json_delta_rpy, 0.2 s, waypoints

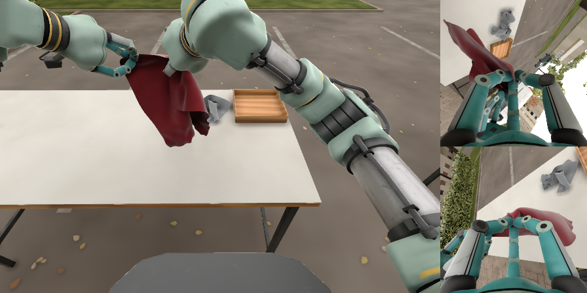R 589 105 1202, 75 42 -51, -37 -37 -85, 2, tips 0 -9 144, 7 4 144, -8 5 145. L 587 211 1201, 74 -39 -56, 63 68 37, 0, tips 0 10 145, 6 -5 144, -5 -4 144. Base. Head 0 45. Camera 108 2 1396, 70 0 -71, 0 -100 0

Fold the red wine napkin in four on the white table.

{"right": {"position": {"x": 0.9, "y": -31.6, "z": 2.5}, "rotation": {"roll": -0.1, "pitch": -0.4, "yaw": 0.0}, "grip": 0.00, "thumb": {"thumb_x": 0.0, "thumb_y": 8.9, "thumb_z": -4.9}, "index": {"index_x": -11.1, "index_y": -6.8, "index_z": -7.3}, "middle": {"middle_x": 14.0, "middle_y": -8.6, "middle_z": -9.2}}, "left": {"position": {"x": -0.4, "y": -31.4, "z": 2.5}, "rotation": {"roll": 0.0, "pitch": -0.4, "yaw": 0.0}, "thumb": {"thumb_x": 0.0, "thumb_y": -7.2, "thumb_z": -3.6}, "index": {"index_x": -8.7, "index_y": 6.3, "index_z": -5.7}, "middle": {"middle_x": 8.4, "middle_y": 6.3, "middle_z": -6.5}}, "base": {"forward": -0.1, "left": -0.1, "turn_left": 0.0}, "head": {"pan": 0.1, "tilt": 0.0}}
